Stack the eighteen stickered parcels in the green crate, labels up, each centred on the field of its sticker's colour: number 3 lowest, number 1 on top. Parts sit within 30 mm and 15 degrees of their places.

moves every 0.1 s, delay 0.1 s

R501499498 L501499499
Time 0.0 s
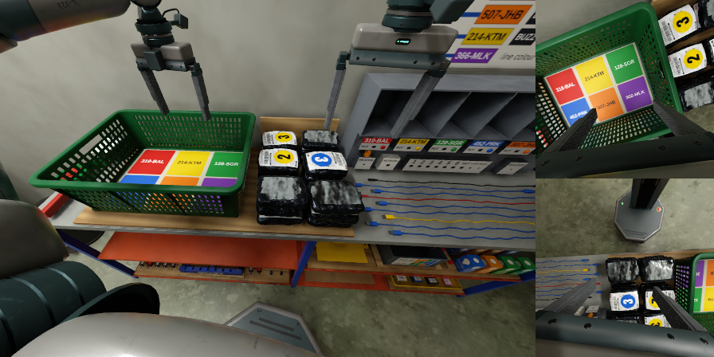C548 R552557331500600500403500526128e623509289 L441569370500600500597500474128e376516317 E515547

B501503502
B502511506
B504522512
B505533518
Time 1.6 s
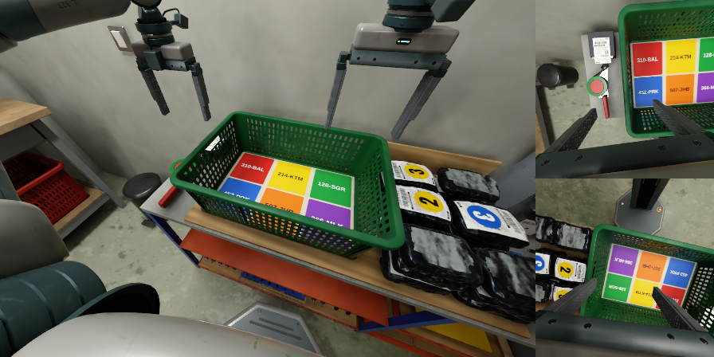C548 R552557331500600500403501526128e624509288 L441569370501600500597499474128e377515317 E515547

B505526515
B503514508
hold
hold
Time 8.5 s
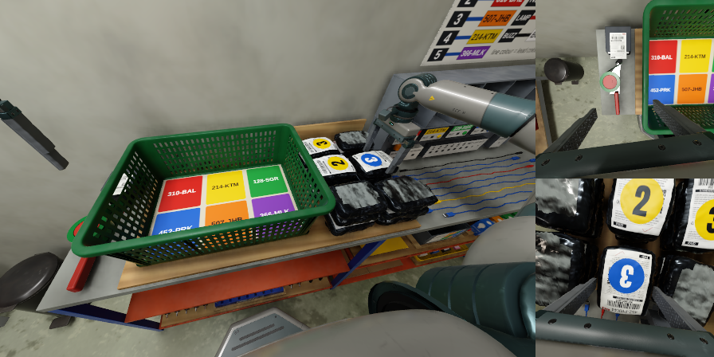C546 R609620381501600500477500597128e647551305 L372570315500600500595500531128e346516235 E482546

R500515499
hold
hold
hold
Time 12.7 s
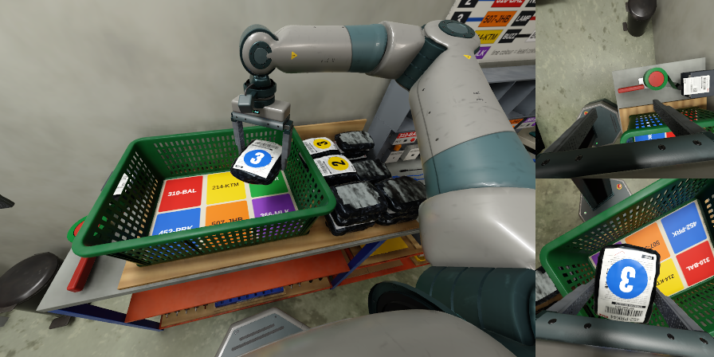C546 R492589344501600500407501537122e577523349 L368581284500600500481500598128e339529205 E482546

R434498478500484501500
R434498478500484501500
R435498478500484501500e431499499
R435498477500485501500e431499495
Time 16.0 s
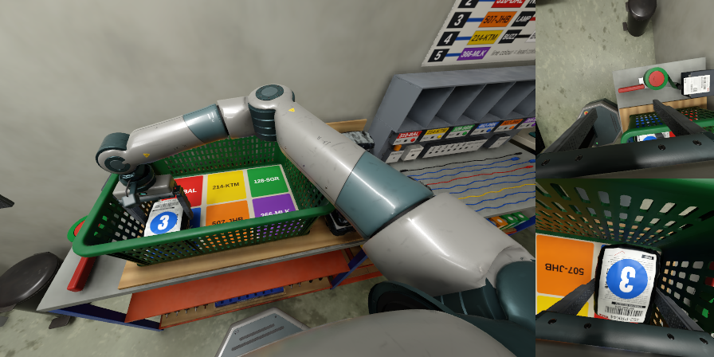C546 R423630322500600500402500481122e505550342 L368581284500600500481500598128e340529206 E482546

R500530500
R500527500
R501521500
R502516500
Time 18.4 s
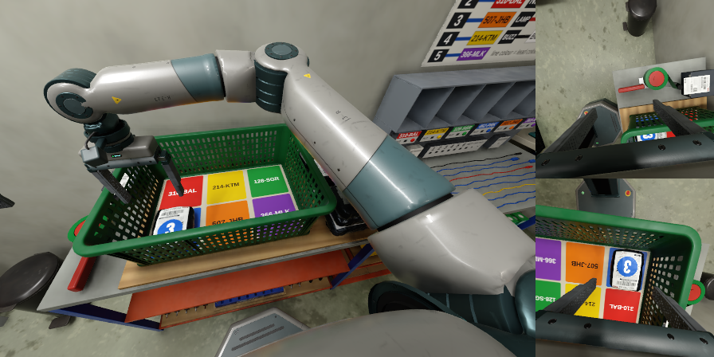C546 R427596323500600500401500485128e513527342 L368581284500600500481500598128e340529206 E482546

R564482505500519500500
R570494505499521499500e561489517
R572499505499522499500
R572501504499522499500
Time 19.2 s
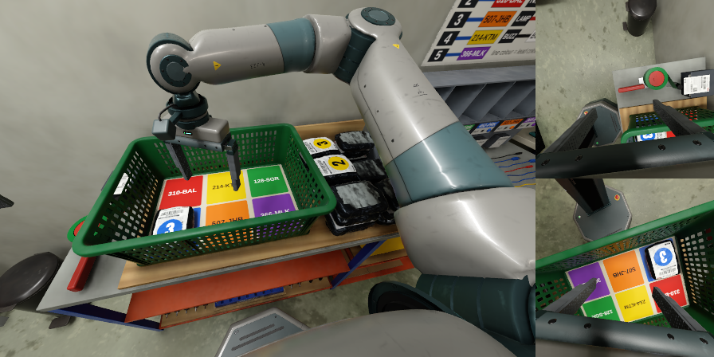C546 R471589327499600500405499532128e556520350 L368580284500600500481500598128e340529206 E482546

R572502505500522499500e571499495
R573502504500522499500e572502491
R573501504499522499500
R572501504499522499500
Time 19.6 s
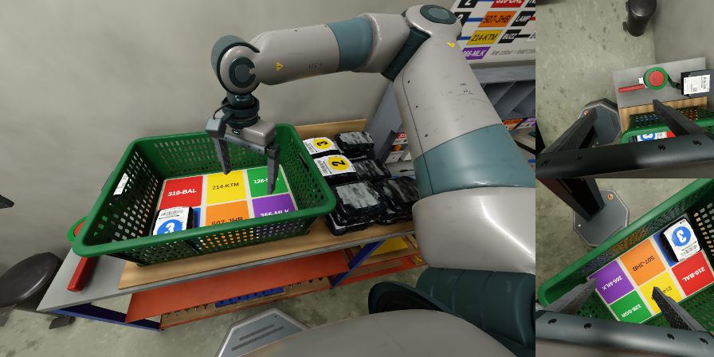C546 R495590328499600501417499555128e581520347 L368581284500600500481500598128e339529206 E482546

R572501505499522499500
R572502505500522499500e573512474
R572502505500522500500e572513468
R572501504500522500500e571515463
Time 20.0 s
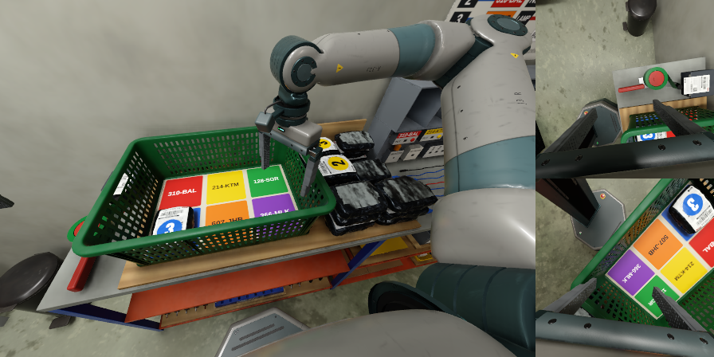C546 R518591330500600500434500575128e606524338 L368581284500600500481500598128e339529206 E482546

R571501504500522500500e569520460
R571501504500522499500e565523457
R571502505500521499500e561526454
R571504505500521499500e556528451
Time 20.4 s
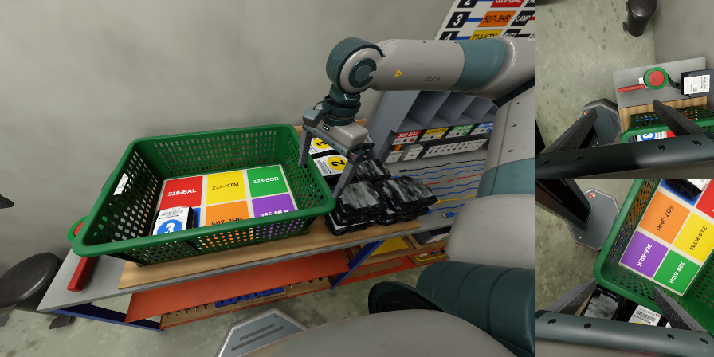C546 R542591332499600500455499589128e630531323 L368581284500600500481500598128e339529206 E482546

R568509505500521499500
R557524504500517499500
R542538503500513499500
R525534501
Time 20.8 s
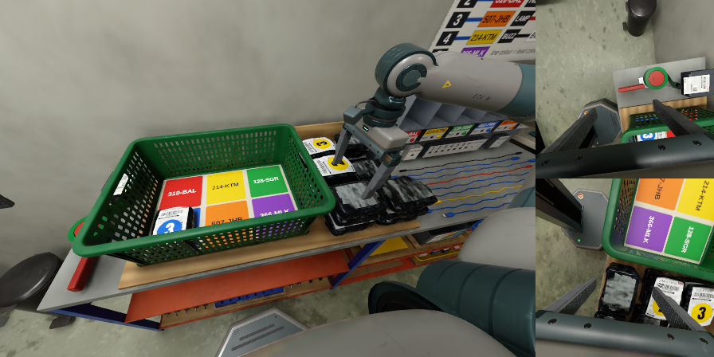C546 R563596334499600500476500597128e645543308 L368581284500600500481500598128e339529206 E482546

R511520500
hold
hold
hold
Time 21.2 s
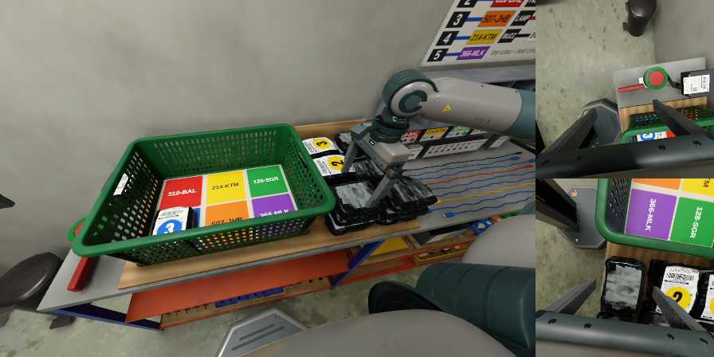C546 R567603334500600500480500598128e647545305 L368581284500600500481500598128e339529206 E482546

hold
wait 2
R500500499500501500500
hold
hold
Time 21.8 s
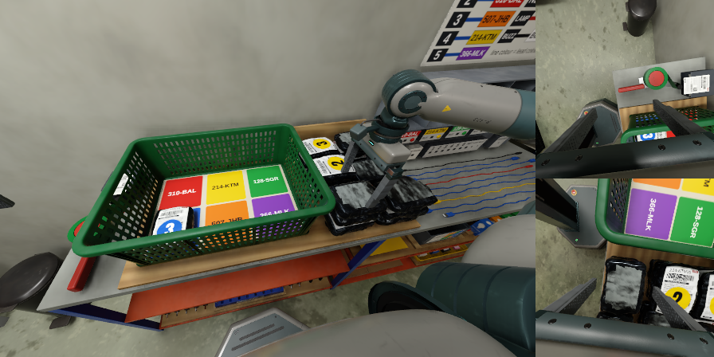C546 R567603334500600500481500598128e647545306 L368581284500600500481500598128e339529206 E482546

R500499500
hold
hold
hold
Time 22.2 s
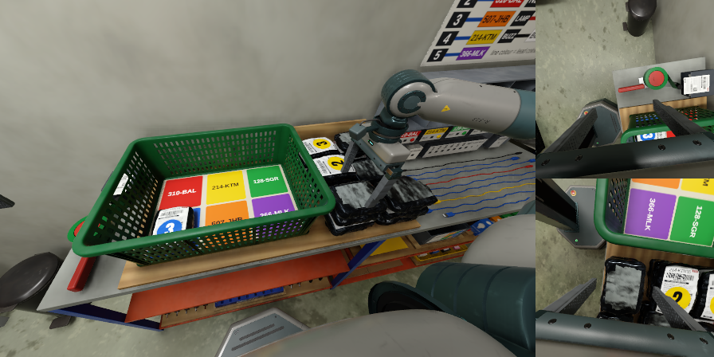C546 R567603334500600500481500598128e647545306 L368581284500600500481500598128e339529206 E482546

R502514498500498500500
R504528497500497500500
R505537497500497500500
R503536498
R502533499
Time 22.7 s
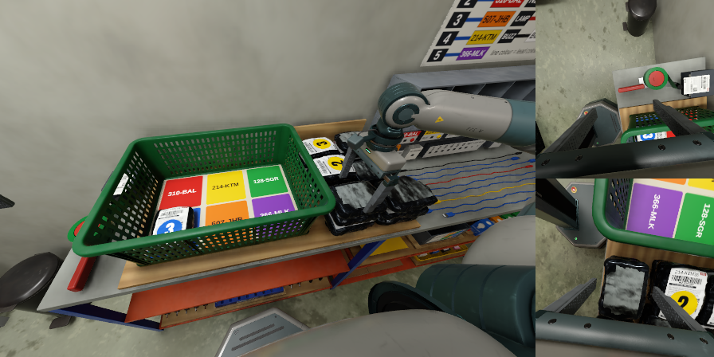C546 R568612334500600500478500598128e648549305 L368581284500600500481500598128e339529206 E482546

R501530499
R500520499
R500510499
hold
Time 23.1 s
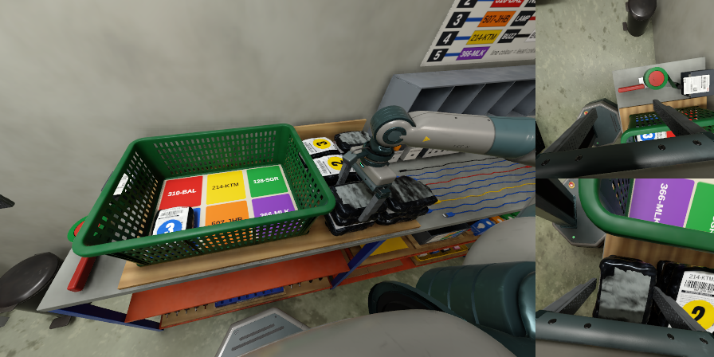C546 R568622334500600500478500598128e648551305 L368581284500600500481500598128e339529206 E482546

hold
hold
R500499499500500500460
R500499499500500500460
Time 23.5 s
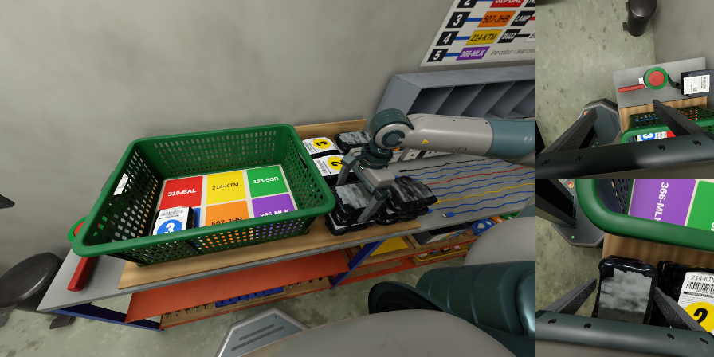C546 R568622334500600500478500598128e648551305 L368581284500600500481500598128e339529206 E482546

R500499499500500500460
R500499499500500500490
R500495499500500500490 L503498500
R500477499500500500490 L518494507501500496500
R500454500e498485501 L536489515502500491500
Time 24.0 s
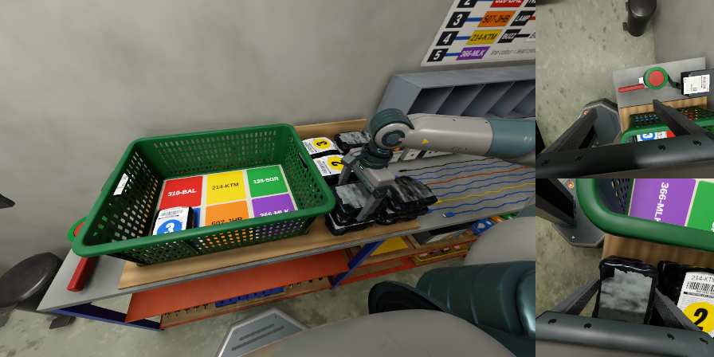C546 R568621333500600500478500598116e648551304 L369580285501600500481500598128e339529207 E482546

R500436500500500501500e498480500 L550485521503500488500e506478522
R498429500500500502500 L556483524503500486500
R493429501499500507500 L557483524503500486500
R487432502498500513500 L558482525503500485500
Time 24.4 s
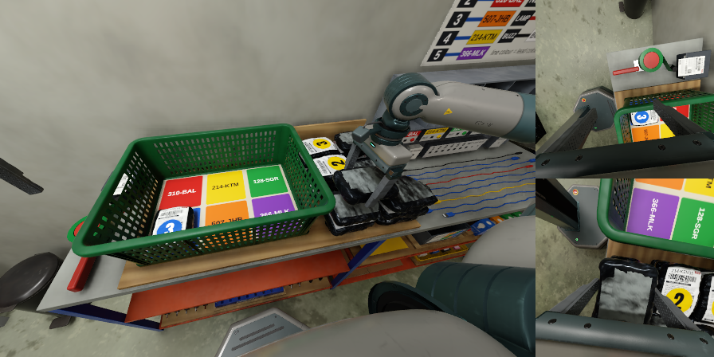C546 R568599334497600500478500598116e648545304 L386575292515599503481500598128e341522214 E482546

R481443504496500518500 L557483525503500485500e507484527
R479454505495500521500 L558482525503500485500e508484527
R477465506495500523500 L558482525503500485500e509484527
R477471507496501524500 L558481525504500485500
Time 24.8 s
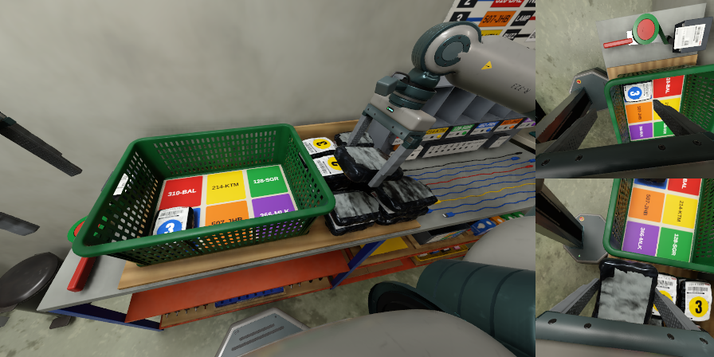C546 R561582335475597494478500598116e649544301 L406569301531595505481501598128e344516224 E482546

R477473506496501524500 L557481524504500485500
R477474506496501524500 L557481524504500485500
R476473506495500524500 L557481524503500485500e510492530
R477474506495500524500 L557481525503500485500e511491530
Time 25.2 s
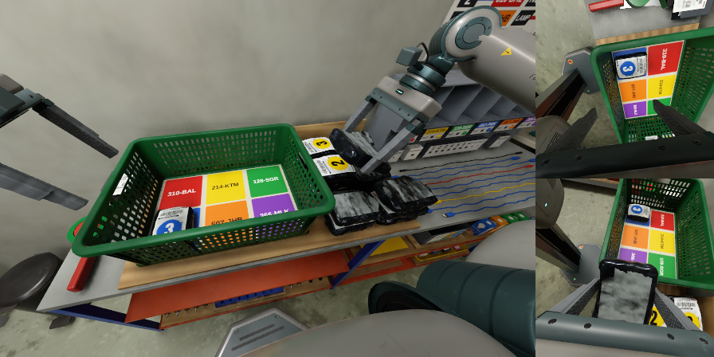C546 R553574338449585490479499598116e651546298 L425563309546589509481500598128e347512233 E482546

R477473507495501524500 L557480525503499485500e511493530
R478473506495501524500 L556480525504499485500e512495531
R478472506495501524500 L556480524504500484500e512498532
R478472506496500524500 L556480524504500484500e513499533
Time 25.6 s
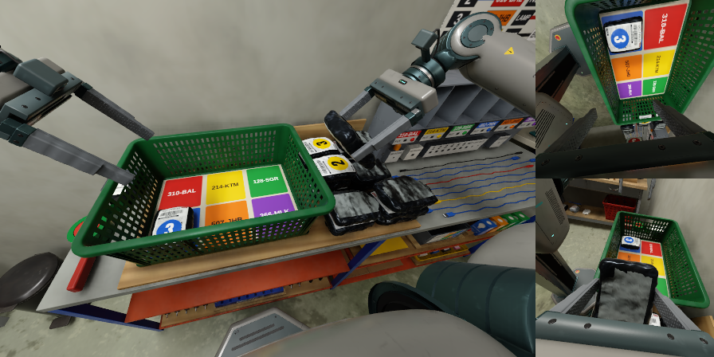C546 R545565340427567485479499598116e652549296 L444557318559580512481500598128e351509243 E482546

R479472506495501524500 L556481524503500485500e514500535
R479471506495501524500 L556480525503500485500e515501536
R480471506495501524500 L555480525503500485500
R480471507495500524500 L555479524504500485500
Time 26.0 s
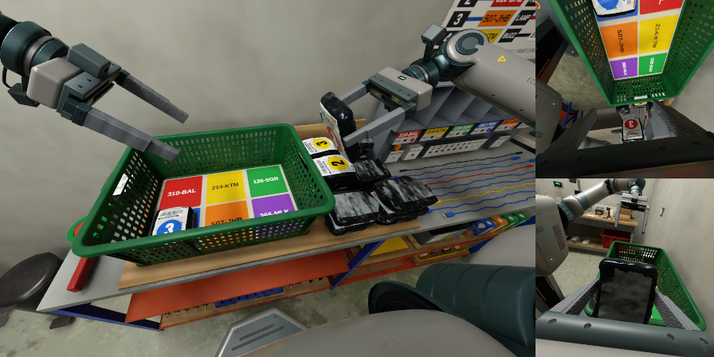C546 R538556343412543482480499598116e653550294 L463551327572568513481501598128e356509255 E482546

R480471506495500524500 L555479524504499485500
R480470506495500524500 L555479524504499485500
R481470506495501524500 L555479524503500485500e521509538
R482470506495500523500 L554479524503500485500e523510539
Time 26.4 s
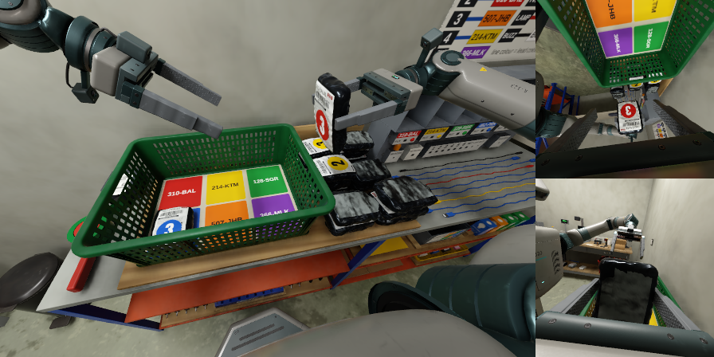C546 R531547345403516481480499598116e652552296 L481544335582555516481500598128e363511267 E482546

R482471507495500523500 L554479524503500485500e524512539
R482470507495500524500 L554480524504499485500e525515539
R482471507495501524500 L553482523504499486500e527516539
R484471506495501523500 L553486521503499487500e530515538
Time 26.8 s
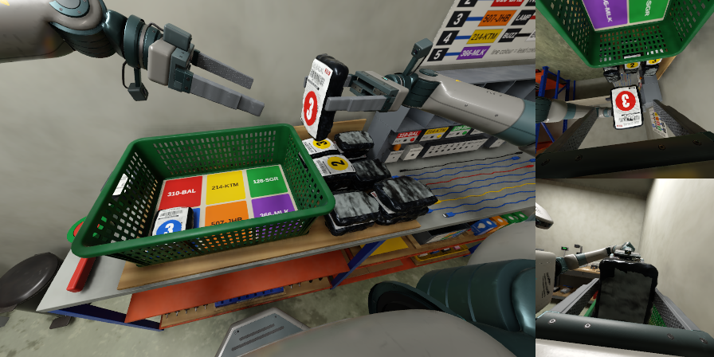C546 R525538348403488480480500598116e650552300 L500538343590541517481500598128e372514280 E482546

R487475505496500519500 L551494516502500491500
R490481503497500515500 L549502512501500494500
R494489501498500509500 L543508509
R497494499 L537510507
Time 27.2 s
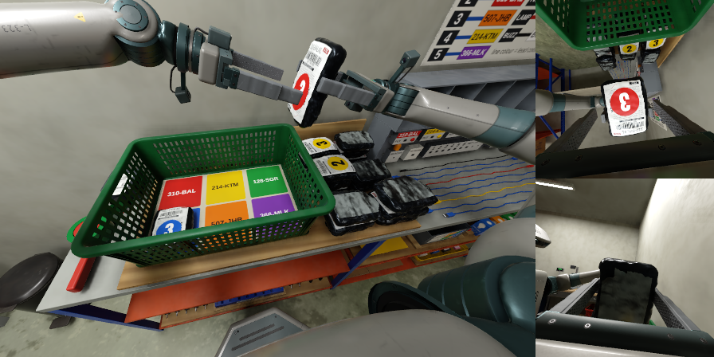C547 R522531350407469482481500598116e647554305 L517538349593533518481501598128e383516291 E482546

L532510505
L528509503
L519506502
hold
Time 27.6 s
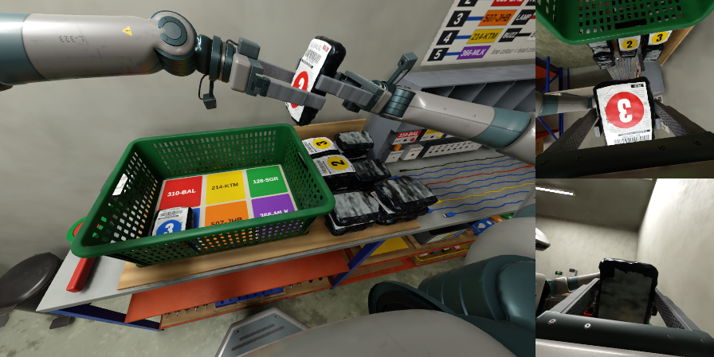C546 R522531350407468482481500598116e647554305 L527541351593533518481501598128e390516296 E482546

hold
hold
hold
hold
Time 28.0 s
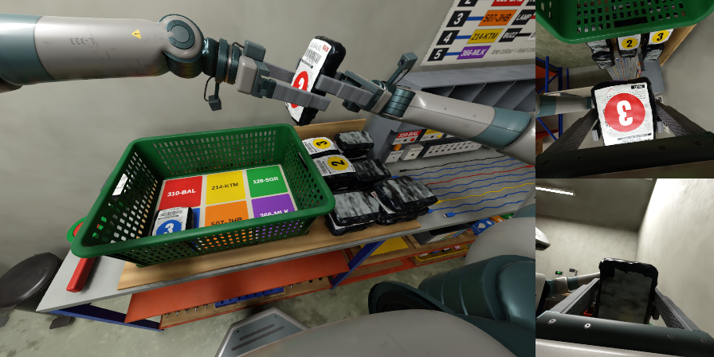C546 R522531350407468482481500598116e647554305 L528542351593533518481501598128e391516296 E482546

hold
L499499498
L498499497
L497499497
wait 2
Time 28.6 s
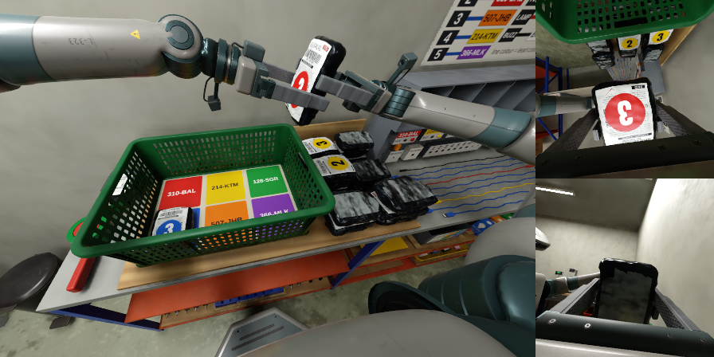C546 R522531350407468482481500598116e647554305 L527542351593533518481501598128e391516296 E482546

hold
L499499498501500500460
L499499498501500500460
L499499498500500500460
L500499498500500500490
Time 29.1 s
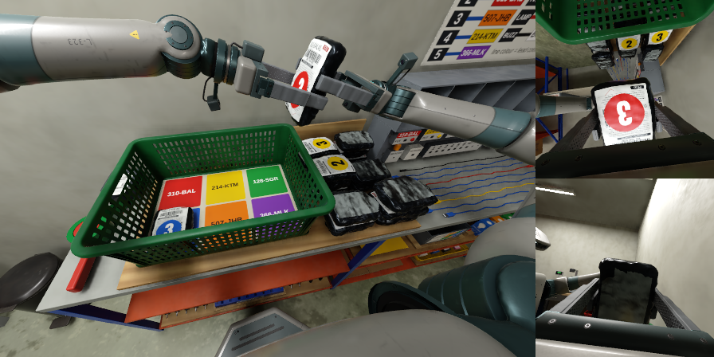C546 R522531350407468482480500598116e647554305 L527542351593533518480500598117e390516296 E482546

L500499498500500500490
L500499498500500500490
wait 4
R499498499500500500512
hold
hold
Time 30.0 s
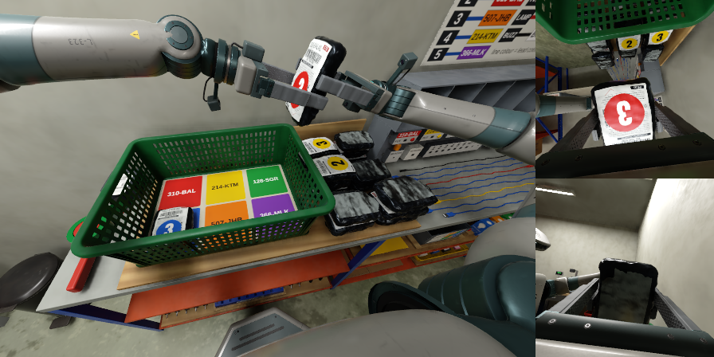C546 R522531350407468482480500598128e647554305 L527542351593533518481501598117e391516296 E482546

hold
R508502500 L491497497499500500500
R525508503 L474497496497499502500
R539517509501501497500 L459500496492497504500
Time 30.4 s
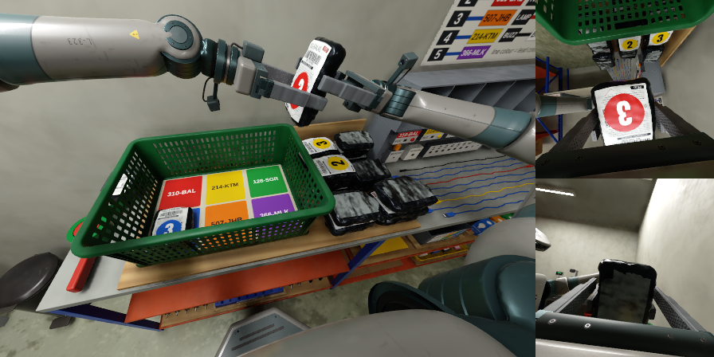C547 R525532351407468482480501598128e648554303 L525542350592534518480502598117e389516295 E482546

R539524514503501491500 L452508498487495507500
R530529517504500485500 L453516500483493509500e486481480
R518531520505500480500 L455521503481492511500e492478482
R510532522506500477500 L455522504481491512500
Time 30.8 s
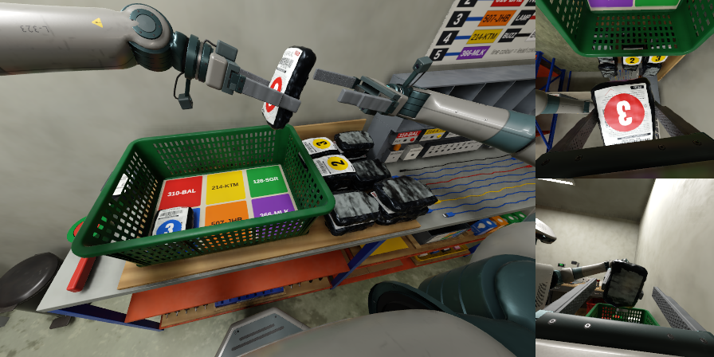C546 R536541357404481481481499598128e650554300 L509547351587546517473517595117e382511288 E482546

R505531522506500476500e491489514 L454523504481490512500e499486490
R504530521507500476500 L453522503482489512500e499480485
R504529520507500476500 L453522503482488512500
R506530521507500476500 L454521503483488512500
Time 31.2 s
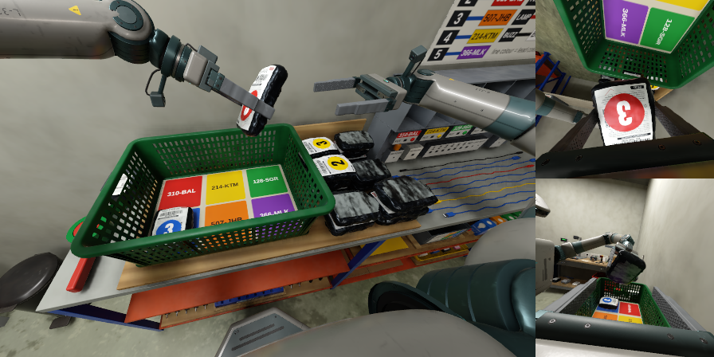C547 R538551364402509480480497598128e648551304 L494555353578561515458532585117e381504282 E482546

R507530521506500475500 L455522502483487512500
R507531522506500475500 L454523503484487512500
R507529522506500475500 L454522503484486513500
R507529522507500476500 L453522503485486513500
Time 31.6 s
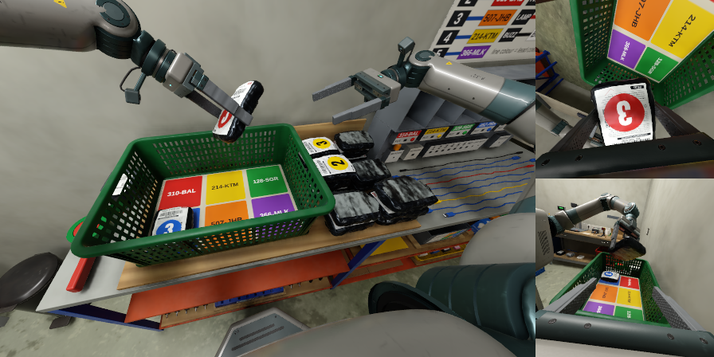C546 R541562372409537482479497598128e643547310 L479563354566574513441541570117e382498279 E482546

R508529521507500476500 L453521503486485513500e513483496
R509529521506499476500 L453521503487484513500
R509528522506499475500e479481521 L453521503487484513500
R509528522506499475500e478480522 L453521502488484513500e508495503
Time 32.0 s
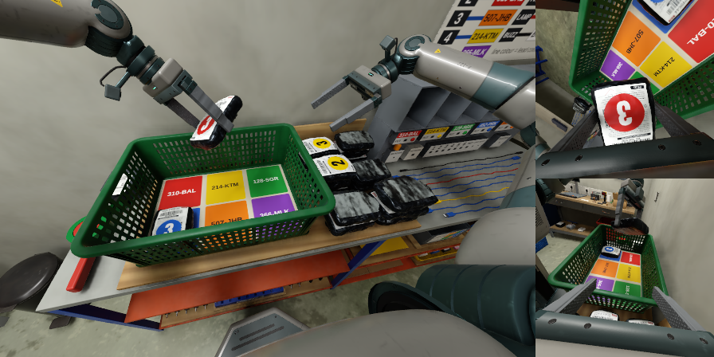C546 R544572380423562484477496597128e637542317 L463571356552585510424541551117e386492277 E482546

R510528522507499475500e477480521 L453521503489483513500e501504506
R510528522506499475500e476482521 L453521503490483514500e496511507
R511527522506499476500 L453520503490482514500e495515508
R511526522506499476500 L453520503491482514500e494516509
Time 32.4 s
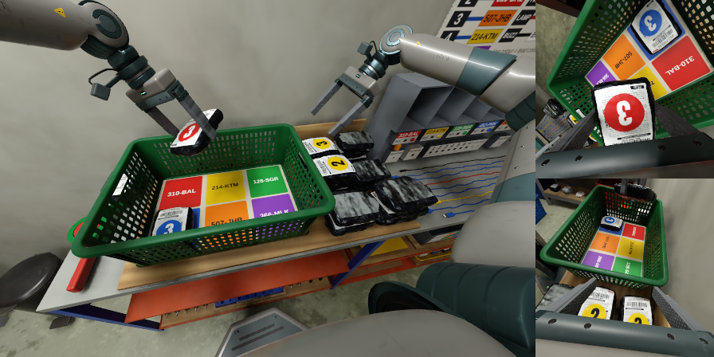C546 R547582388444582488474496597128e630536323 L447578357536593507410533529117e386494278 E482546

R512526522506499476500 L453520503492482514500e493518509
R512525522506499475500 L453520503493482514500e493519510
R511525522506499475500 L453520503493482514500e494520511
R512525523506499475500 L453522503494481514500e493523512
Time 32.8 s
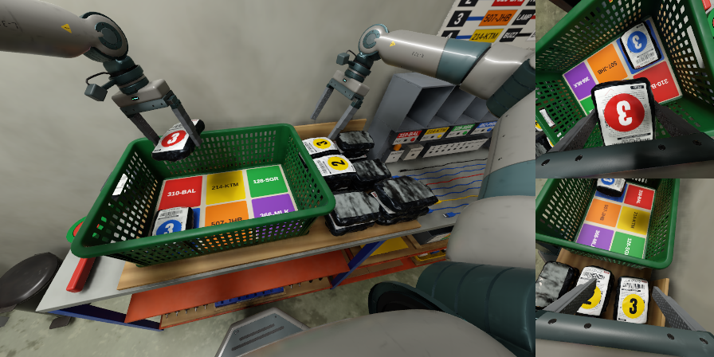C547 R552591396469595493472498596128e621531330 L432586358519598503402519506117e383499280 E482546

R512526523506499476500 L453526503495481514500e492526512
R511528520506499478500 L457535503496483513500e492529514
R509530515505499482500 L465548502497486511500e494531515
R506527509503499488500 L477559501499491508500e492539517
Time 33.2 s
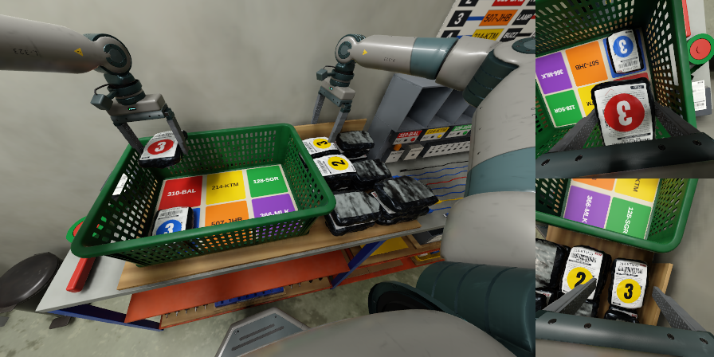C547 R556601403494600499471500596128e612529336 L417597360504600500401504485117e381508284 E482546

R503517505 L488566499500495504500e492543517
R501507501501500497500 L496569499
L499569498
L500558498e497539514
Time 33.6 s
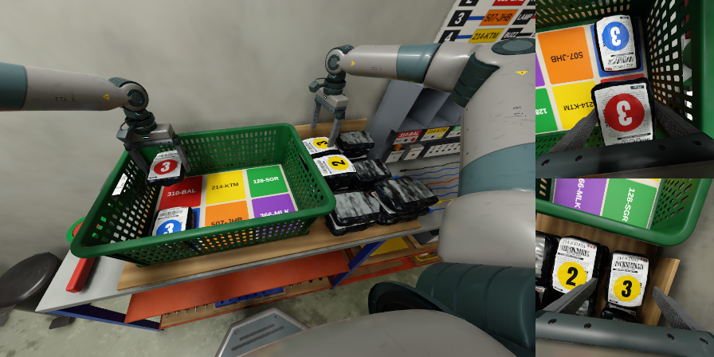C547 R557606404500600500470500595128e609529337 L414620360500600499402500480117e378521289 E482546

L500536498e498527509
L501515499e499516505
Le500506502
hold
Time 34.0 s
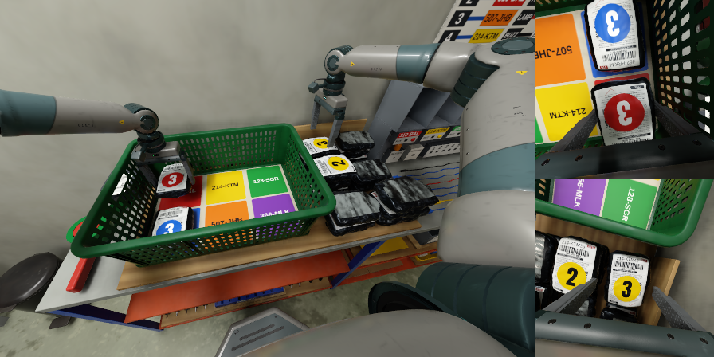C547 R557606404500600500470500595128e610529337 L414630360500600500402500480117e377528291 E482546

R500498499
hold
hold
R499498498 L499497499
hold
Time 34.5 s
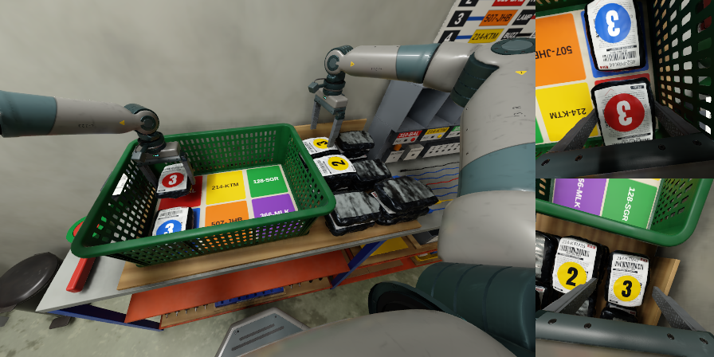C547 R557606404500600500470500595128e609529337 L414630360500600500402500480117e377528291 E482546

hold
L500497499
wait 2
R504508502500501500500 L500514499
R508517505500502500500 L499529500
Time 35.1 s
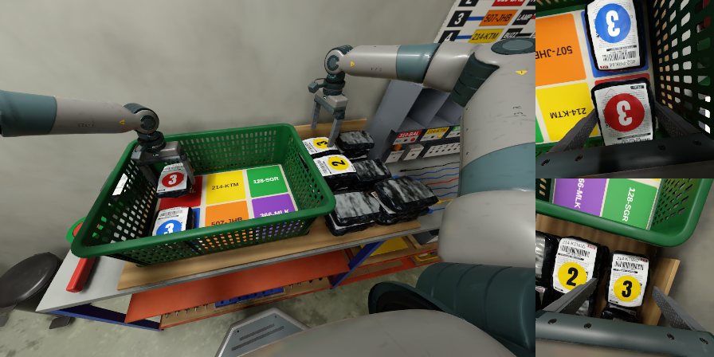C547 R556606404500600500470500595128e609529337 L414630360500600500402500480117e377528291 E482546

R508525505 L499537499
R505526504 L499530500
R501523501 L500519499
R500519498 L500511498
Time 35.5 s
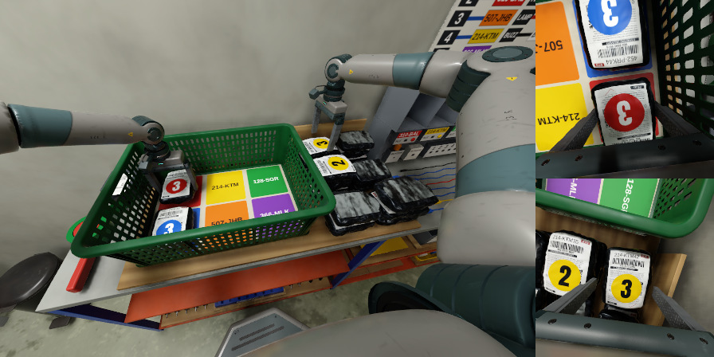C547 R559614406500600499472501596128e609534338 L414641360500600499402500480117e378535293 E482546

R500517498
R500517498
R500517498
R501520497e494507505
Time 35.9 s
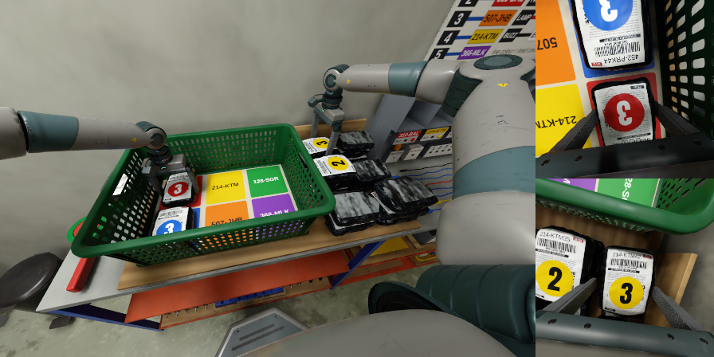C546 R559620407500600501472499596128e610537339 L414644361500600500402500480117e378536294 E482546

R500513499
hold
hold
hold
